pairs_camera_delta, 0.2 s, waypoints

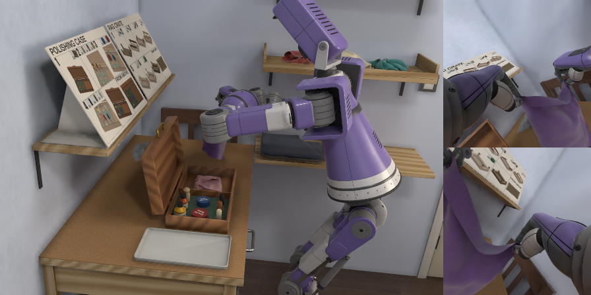R 28 -166 1937, -62 54 57, -61 -79 8, 0, tips 15 42 122, 17 54 125, 7 45 63, -10 43 56. L -1 -170 1754, -46 51 73, 48 83 -28, 0, tips 15 -41 123, 17 -55 124, 6 -45 62, -10 -43 56. Base. Camera 826, 5 -92 -39

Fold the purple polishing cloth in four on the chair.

R: position x=+4 y=-14 z=+7 rotation rx=+1.8 ry=-3.6 rz=+1.2 thumb thumb_x=+2 thumb_y=+13 thumb_z=-5 index index_x=+3 index_y=-16 index_z=-8 middle middle_x=+0 middle_y=-1 middle_z=+0 ring ring_x=+0 ring_y=+0 ring_z=+0 | L: position x=+5 y=+10 z=+3 rotation rx=-0.7 ry=-0.5 rz=-1.0 thumb thumb_x=+2 thumb_y=-15 thumb_z=-6 index index_x=+3 index_y=+16 index_z=-7 middle middle_x=+0 middle_y=+0 middle_z=+0 ring ring_x=+0 ring_y=+0 ring_z=+0 | base forward=+0 left=+0 turn_left=+0.0
